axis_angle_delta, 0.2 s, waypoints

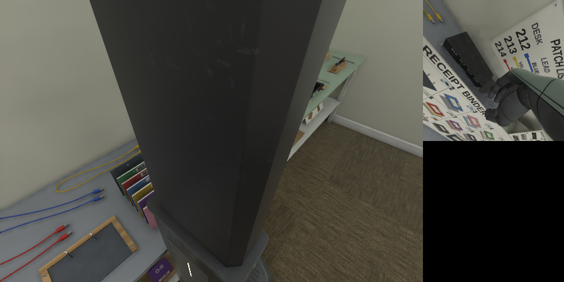R 424 450 1095, 40 -31 -86, 6 95 -31, 26, tips 20 34 149, 31 79 150, 8 79 150, -13 48 80. Base. Camera -268 -149 1552, 56 48 -67, 64 -77 0

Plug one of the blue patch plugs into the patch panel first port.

position: 0.2 -0.7 -1.6; rotation: -0.99 0.11 0.00 2.1; gripper: 1.8; thumb: 0.0 0.5 0.0; index: 0.0 -0.5 0.0; middle: 0.0 -0.5 0.0; ring: 0.0 0.0 0.0
